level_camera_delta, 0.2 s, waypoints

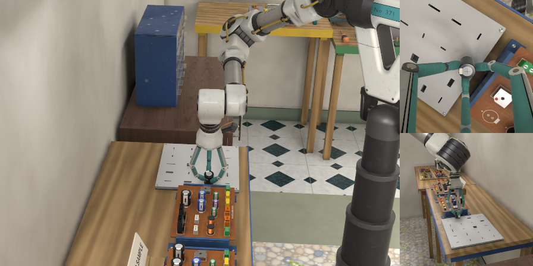R 49 999 1669, 1 96 26, -4 26 -96, 21, tips 0 -17 197, 12 15 199, -14 6 199. Base. Camera 1033, 1 45 89, 100 -2 0

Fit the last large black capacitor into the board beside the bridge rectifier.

R501495488519501499532t500536484i455465469m549473468 B500500500
